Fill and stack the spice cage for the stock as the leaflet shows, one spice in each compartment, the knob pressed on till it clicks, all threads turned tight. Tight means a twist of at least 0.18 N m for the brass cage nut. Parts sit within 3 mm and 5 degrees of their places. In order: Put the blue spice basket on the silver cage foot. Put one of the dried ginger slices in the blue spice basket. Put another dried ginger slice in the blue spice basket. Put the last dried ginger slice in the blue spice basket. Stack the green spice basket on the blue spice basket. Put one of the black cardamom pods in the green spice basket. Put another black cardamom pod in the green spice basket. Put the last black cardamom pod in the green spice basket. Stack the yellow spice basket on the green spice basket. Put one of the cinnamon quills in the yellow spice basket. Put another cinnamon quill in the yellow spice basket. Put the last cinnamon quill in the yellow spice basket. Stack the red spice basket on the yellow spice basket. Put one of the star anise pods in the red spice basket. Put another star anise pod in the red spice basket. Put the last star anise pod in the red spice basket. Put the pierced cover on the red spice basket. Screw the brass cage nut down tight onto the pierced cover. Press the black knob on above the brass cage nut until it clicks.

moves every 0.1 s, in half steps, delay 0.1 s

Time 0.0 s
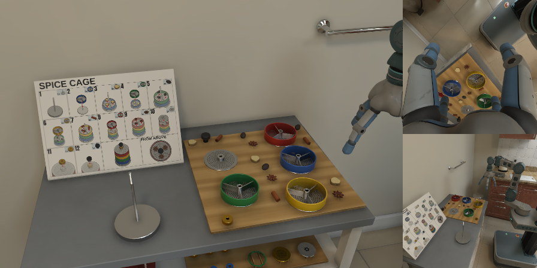C534 R607630430500600500405500468160t500407658i593500658m500593658r407500658e615573361

hold
R500496500
R500484500e500484500
R500470500e500468500
R500454500e500458500
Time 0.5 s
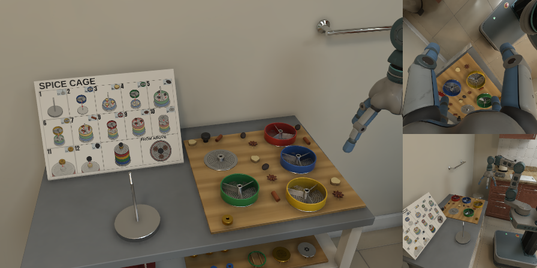C534 R607626430500600500405500468160t500407658i593500658m500593658r407500658e614570361

R500446500e500456500
R500444500e499454497
R500448500e499456497
R500454500e497458497
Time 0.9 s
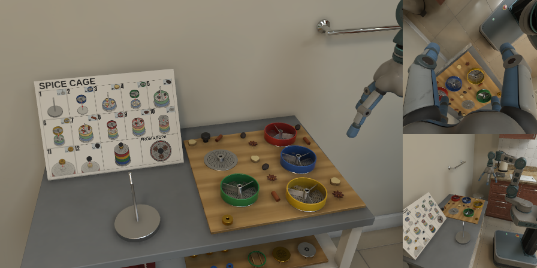C534 R607615431500600500405500469160t500407658i593500658m500593658r407500658e614560360

R499456497e496458498
R498456499e497458501
R500458500e499458502
R500458500e499458502
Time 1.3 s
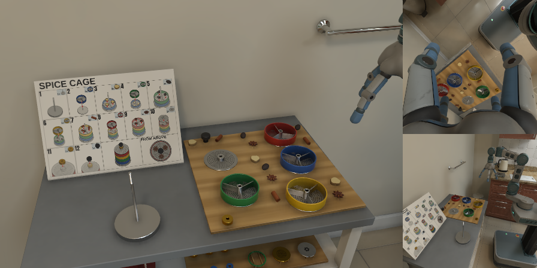C534 R607607430500600500405500468160t500407658i593500658m500593658r407500658e614554359

R500466500e499458502
R500478500e502464501
Re505482509
Re503496508
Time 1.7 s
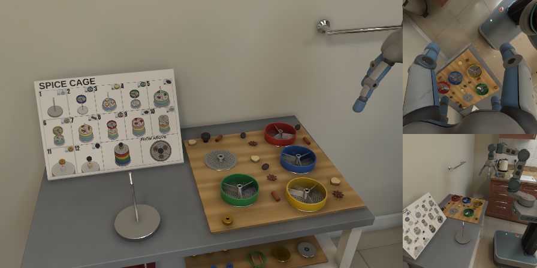C534 R606601431500600500405500468160t500407658i593500658m500593658r407500658e614545359

Re502502510
Re502500510
Re502500510
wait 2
B502500499
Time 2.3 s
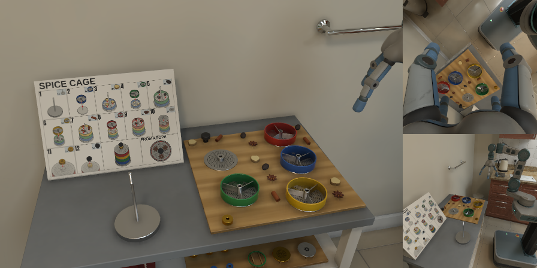C534 R607601431500600500405500468160t500407658i593500658m500593658r407500658e614545359

B512500496
B526500491
B540499485
B550499481
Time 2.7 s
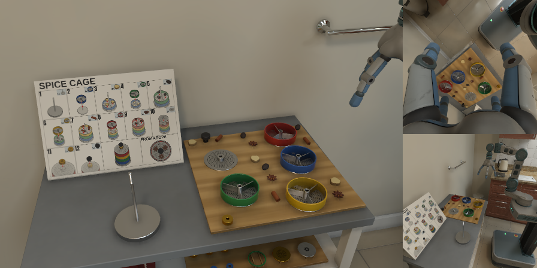C534 R607601440500600500404500471160t500407658i593500658m500593658r407500658e612545369

B555499480
B556499481
B552499481
B544499484
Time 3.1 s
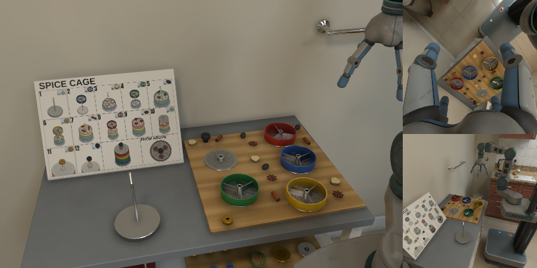C534 R608601464500600500403500477160t500407658i593500658m500593658r407500658e609545392

R501498496 B533500489
B518500495
hold
hold
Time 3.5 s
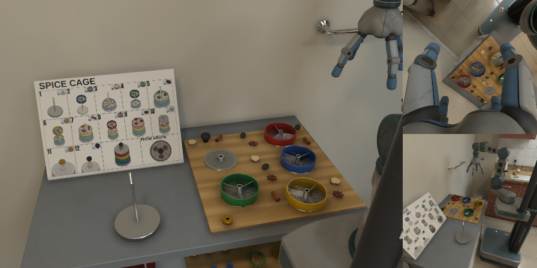C534 R608601472500600500402500479160t500407658i593500658m500593658r407500658e608545400

hold
hold
hold
hold
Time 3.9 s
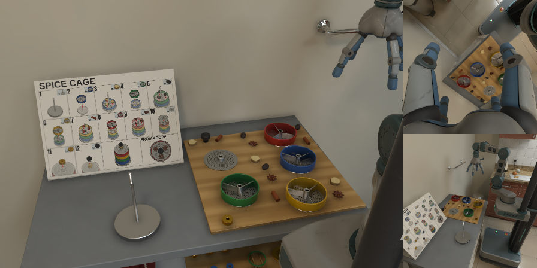C534 R608601472500600500402500479160t500407658i593500658m500593658r407500658e608545400

R487508500e513500500
R475520500e511500499
R462548500
R453578501
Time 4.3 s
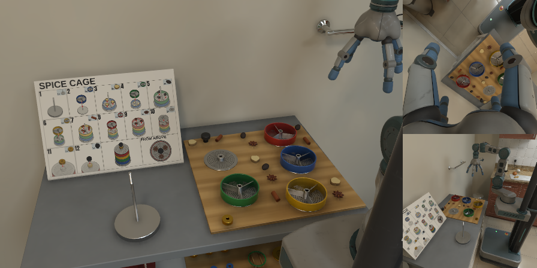C534 R605604472500600500402500479160t500407658i593500658m500593658r407500658e610545400

R451594501
R454598499
R454600499
R454602499503498503500
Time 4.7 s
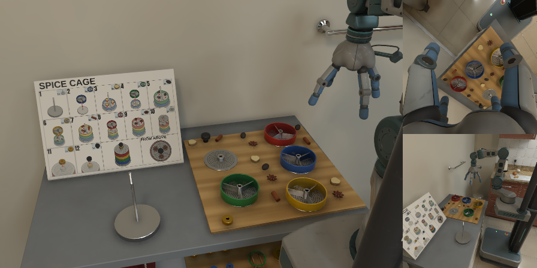C534 R594627472500600500402500479160t500407658i593500658m500593658r407500658e607545403

R458602499504498508500
R463602498507500511500
R468602500507500511500
R473596499506500508500
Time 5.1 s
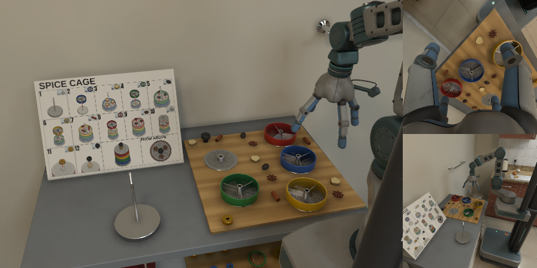C534 R586647472495600502402496478160t500407658i593500658m500593658r407500658e604545409

R483578501
R492558499
R498532499
R500510500502500501500
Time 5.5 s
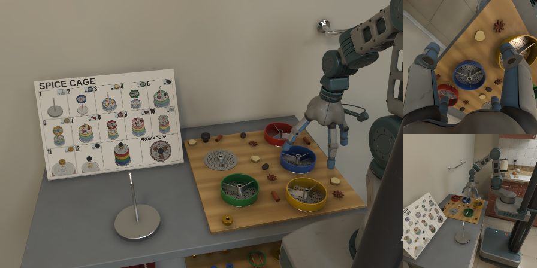C534 R583662472493600504403494478160t500407658i593500658m500593658r407500658e601547420

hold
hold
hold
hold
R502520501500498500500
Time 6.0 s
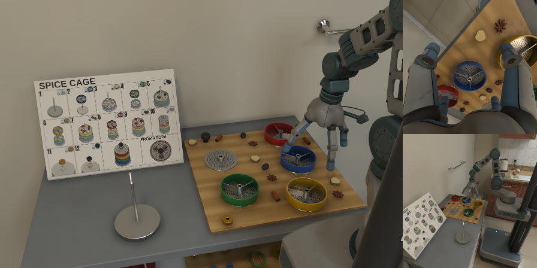C534 R583662472493600505403494478160t500407658i593500658m500593658r407500658e601547420

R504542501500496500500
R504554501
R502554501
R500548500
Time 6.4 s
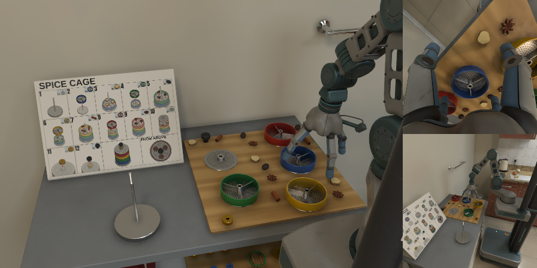C534 R583673472493600504403494476160t500407658i593500658m500593658r407500658e599550428

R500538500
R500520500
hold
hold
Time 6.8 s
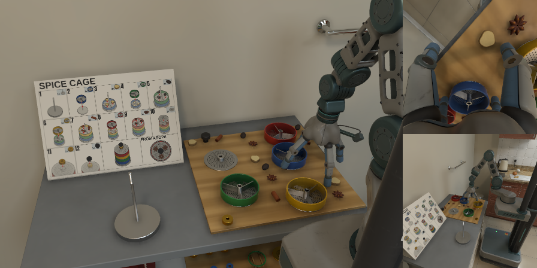C534 R583678472493600504403494477160t500407658i593500658m500593658r406500657e598552433

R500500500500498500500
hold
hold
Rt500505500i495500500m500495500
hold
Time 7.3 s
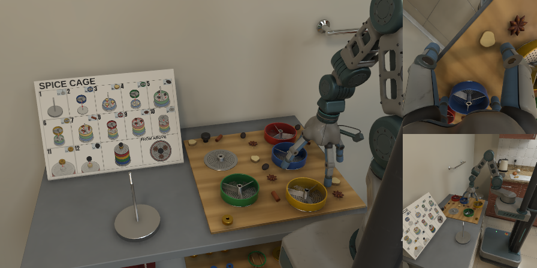C534 R583678472493600504403494476160t500407658i593500658m500593658r406500657e598552433

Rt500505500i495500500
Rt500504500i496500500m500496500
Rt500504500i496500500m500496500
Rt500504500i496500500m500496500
